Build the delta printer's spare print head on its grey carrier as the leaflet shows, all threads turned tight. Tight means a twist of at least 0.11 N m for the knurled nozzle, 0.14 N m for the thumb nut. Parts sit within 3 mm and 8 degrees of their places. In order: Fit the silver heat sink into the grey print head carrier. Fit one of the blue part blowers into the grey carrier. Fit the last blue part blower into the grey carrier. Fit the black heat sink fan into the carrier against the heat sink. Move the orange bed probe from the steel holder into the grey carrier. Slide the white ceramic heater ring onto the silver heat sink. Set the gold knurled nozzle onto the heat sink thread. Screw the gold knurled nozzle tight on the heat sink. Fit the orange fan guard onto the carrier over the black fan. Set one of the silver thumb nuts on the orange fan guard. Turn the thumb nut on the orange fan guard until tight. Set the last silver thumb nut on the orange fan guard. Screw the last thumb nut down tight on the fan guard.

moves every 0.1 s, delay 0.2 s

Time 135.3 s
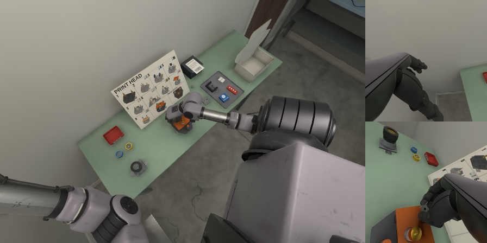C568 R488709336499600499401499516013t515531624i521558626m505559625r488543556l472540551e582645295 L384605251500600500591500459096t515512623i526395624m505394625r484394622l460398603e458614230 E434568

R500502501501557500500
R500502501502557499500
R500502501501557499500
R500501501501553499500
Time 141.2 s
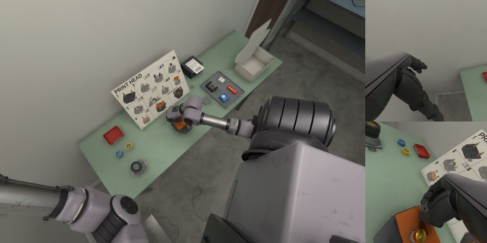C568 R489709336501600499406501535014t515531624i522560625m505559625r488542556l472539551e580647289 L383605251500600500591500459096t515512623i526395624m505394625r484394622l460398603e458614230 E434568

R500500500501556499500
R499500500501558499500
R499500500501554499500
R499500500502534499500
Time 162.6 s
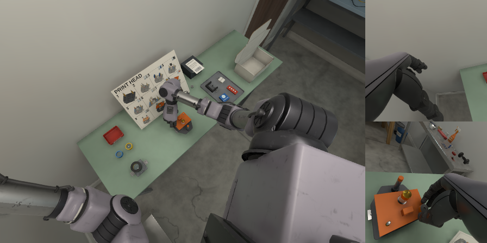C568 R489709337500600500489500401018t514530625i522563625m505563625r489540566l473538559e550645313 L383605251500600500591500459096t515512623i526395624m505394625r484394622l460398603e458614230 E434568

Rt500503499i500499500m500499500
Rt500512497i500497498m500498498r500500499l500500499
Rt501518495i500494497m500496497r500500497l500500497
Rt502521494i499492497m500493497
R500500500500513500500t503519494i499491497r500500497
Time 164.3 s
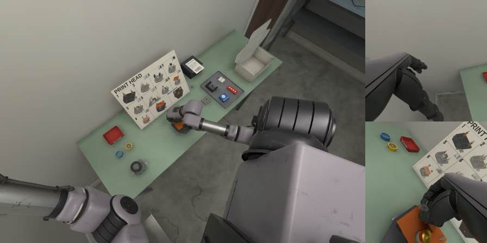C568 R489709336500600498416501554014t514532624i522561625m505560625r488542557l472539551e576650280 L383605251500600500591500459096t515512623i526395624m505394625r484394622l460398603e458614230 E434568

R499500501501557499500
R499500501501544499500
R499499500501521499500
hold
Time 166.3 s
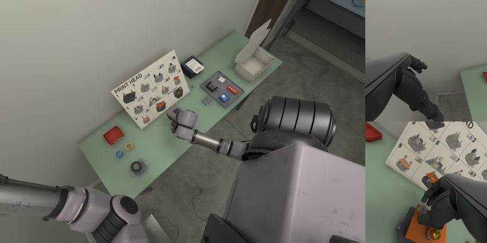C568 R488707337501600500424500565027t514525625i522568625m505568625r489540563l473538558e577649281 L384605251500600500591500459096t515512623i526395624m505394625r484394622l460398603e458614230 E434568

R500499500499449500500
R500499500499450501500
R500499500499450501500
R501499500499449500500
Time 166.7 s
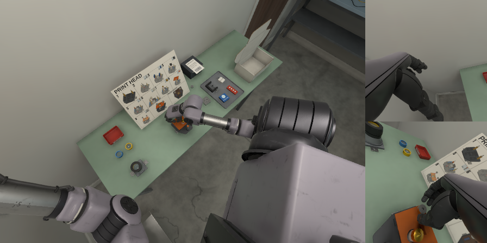C568 R489707336501600501400501494027t515526624i522568625m505568625r489540566l473538559e582643304 L383605251500600500591500459096t515512623i526395624m505394625r484394622l460398603e458614230 E434568

R500500500499450500500
R500502500499449500500
R500504501499449499500t500499500
R500505500499449499500
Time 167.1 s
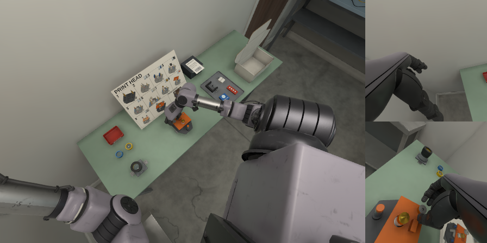C568 R489707336500600502431501428026t515527624i522568625m505568625r489540566l473538559e568642315 L383605251500600500591500459096t515512623i526395624m505394625r484394622l460398603e458614230 E434568

R500503499498461499500
R500501499499480499500
R500500500500495499500
hold
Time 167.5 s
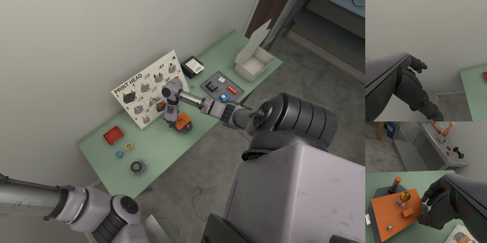C568 R489709336499600500488500401027t515526624i522568625m505568625r489540566l473538559e550645314 L383605251500600500591501459096t515512623i526395624m505394625r484394622l460398603e458614230 E434568

hold
hold
Rt500502500i500499500m500499500
Rt500505500i500495500m500496500
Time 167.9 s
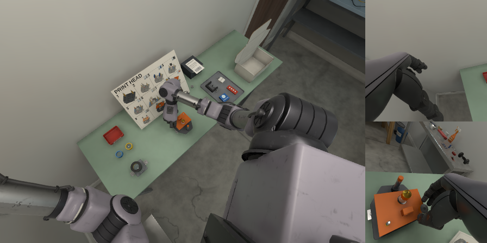C568 R489709336500600500489500401027t515526624i522568625m505568625r489540566l473538559e550645313 L383605251500600500591500459096t515512623i526395624m505394625r484394622l460398603e458614230 E434568

hold
Rt500504500i500495500m500495500
Rt500499500i500495500m500495500
Ri500495500m500495500
Ri500495500m500495500
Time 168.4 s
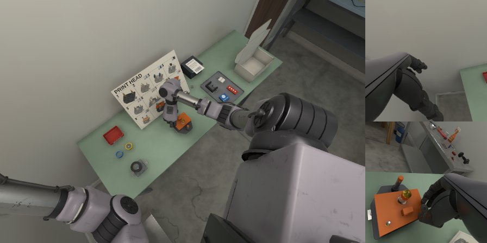C568 R489709336500600500489500401018t515529625i522562625m505562625r489540566l473538559e550645313 L383605251500600500591500459096t515512623i526395624m505394625r484394622l460398603e458614230 E434568

Rt501505499i500498499m500499499
Rt501512497i500496498m500497498r500500498l500500498
Rt502518495i500494497m500495497r500500497
R500500501500504500500t501517495i499492497m500493497l500500497
R500500500500523500500r500500497
R500501500500544500500m500492496r500500497l500500498
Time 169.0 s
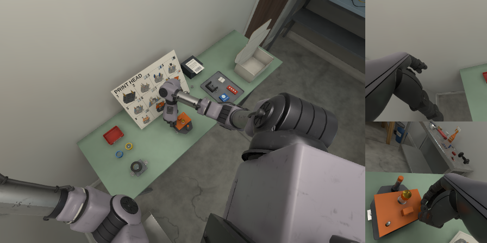C568 R489709336500600500488500401014t515531624i522560625m505560625r489540563l473538557e550645314 L383605251500600500591500459096t515512623i526395624m505394625r484394622l460398603e458614230 E434568

R500500500500555500500l500500498
R500500500500558500500r500501497l500500498
R500501500501558501500
R500501500501556501500m500492497r500501497l500501498
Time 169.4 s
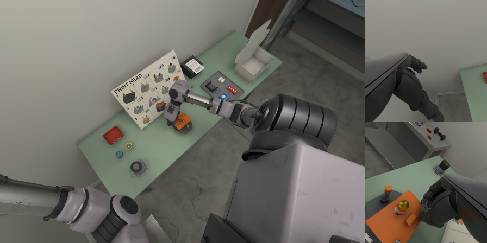C568 R489709336502600500430501428014t514532624i522560625m505560625r489540560l473538555e572642313 L383605251500600500591500459096t515512623i526395624m505394625r484394622l460398603e458614230 E434568

R500500500501556501500
R499500501501555501500
R499501501501555500500t503515496r500501499l500501498
R500500501501557500500
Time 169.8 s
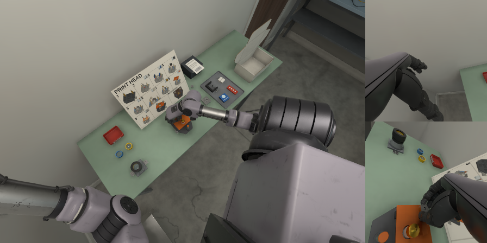C568 R489709336501600499400501504014t514532624i522560625m505561625r488542557l473538553e581645295 L383605251500600500591500459096t515512623i526395624m505394625r484394622l460398603e458614230 E434568

R500500501501558500500
R500501501501557499500
R500500500501556499500
R500500500501553499500
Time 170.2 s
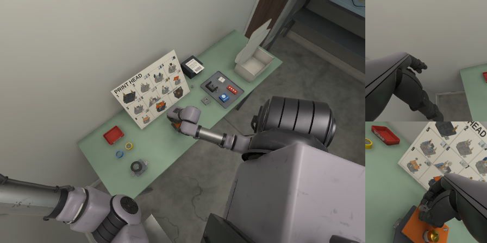C568 R488709336499600498438501578013t513532624i522560625m505560625r488543556l472539551e570651273 L383605251500600500591500459096t515512623i526395624m505394625r484394622l460398603e458614230 E434568

R500500500501534499500t505516495l500501500
hold
R501500501501502499500t507516495m500491496
hold
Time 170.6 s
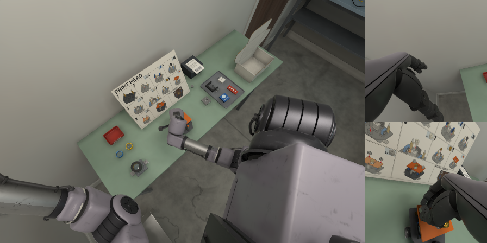C568 R488709336499600499493501600013t511532624i521559625m505561625r488543556l472540551e559653267 L383605251500600500591500459096t515512623i526395624m505394625r484394622l460398603e459614230 E434568

hold
R502500500500503500500t506512496i500495498m500493497
R502500500500506500500t502504499i500498499m500498499
R501500501499505500500t500499500i500501500m500501500
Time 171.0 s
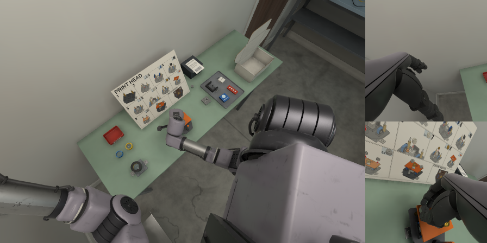C568 R488709337500600500494500600013t512532624i521559625m505561625r488543556l472540551e558653267 L383605251500600500591500459096t515512623i526395624m505394625r484394622l460398603e458614230 E434568

R502500501499503499500
Rt500499500i500501500
R500499500500497500500i500501500m500501500
R500500499500479500500t500498500i500502500m500503500
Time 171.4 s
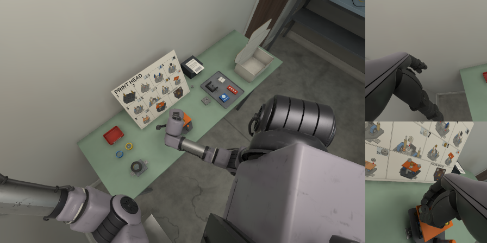C568 R488709337500600500501500600017t512529624i522561625m505562625r488543556l472540551e557653267 L384605251500600500591500459096t515512623i526395624m505394625r484394622l460398603e458614230 E434568

R500501499500461500500t501495500i501506500m500506500r500499503l500499502
R501501500500452500500t502496500r500499505l500499504
R500500500500450501500t503498500r500499505l500499504
R500499500499450501500r500499505l500499505
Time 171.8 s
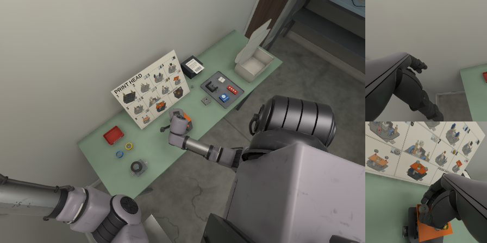C568 R488709336501600500463501593024t512526624i522565625m505566625r488542558l472540552e567652271 L384605251500600500591500459096t515512623i526395624m505394625r484394622l460398603e458614230 E434568

R501499500499453501500r500499505l500499504
R500498500500470501500r500499504l500499504
hold
R499500499499498501500
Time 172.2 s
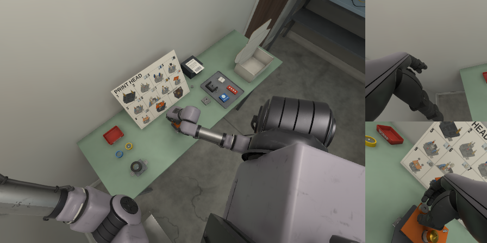C568 R489709337501600500412501548027t515525624i522567625m505568625r489540565l473538558e578648284 L384605251500600500591500459096t515512623i526395624m505394625r484394622l460398603e458614230 E434568

hold
hold
Rt500501500m500499500
Rt500504500i500497500m500495500
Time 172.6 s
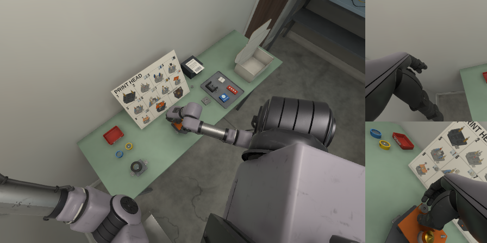C568 R489709336500600500410501544027t515525624i522567625m505568625r489540566l473538559e579648285 L384605251500600500591500459096t515512623i526395624m505394625r484394622l460398603e458614230 E434568

Rt500504500
Rt500504500i500496500m500495500
Rt500504500i500496500m500495500
Rm500495500
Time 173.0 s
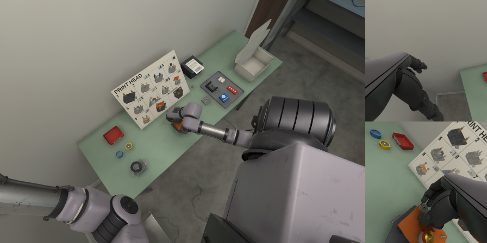C568 R489709336500600499410501545020t515529624i522565625m505563625r489540566l473538559e579648285 L383605251500600500591500459096t515512623i526395624m505394625r484394622l460398603e458614230 E434568

Rt500499500i500496500m500498500
Ri500496500m500501500
Rt500501500i500500501m500499499
Rt501514496i500496498m500493497r500500499l500500499
Rt503524492i499491496m500488495r500500497l500500497
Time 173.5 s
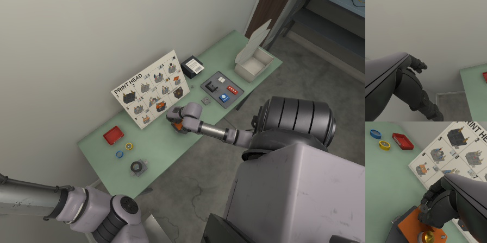C568 R488709336500600500410500545017t515529624i522561626m505561626r489540566l473538559e579648285 L383605251500600500591500459096t515512623i526395624m505394625r484394622l460398603e458614230 E434568

Rt502521493
R500499500500502500500t503522492i499489496m500488495r500500497
R500499500500511500500m500489495r500500497l500500498
R499500500501522500500l500500498
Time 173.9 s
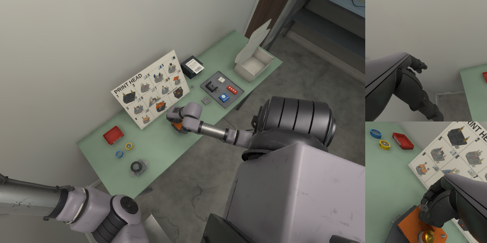C568 R489709336500600499411501546013t515532624i522560625m505559625r489540563l473538557e579648285 L383605251500600500591500459096t515512623i526395624m505394625r484394622l460398603e458614230 E434568

R499500500501527500500r500500497l500500498
R500499500500528500500t505525490i499489496m500487494l500501498
R500499501500527500500t507528488i499487495m500485492r500501497l500501498
R500500501500528499500t509531486i499486494m500484491l500501498
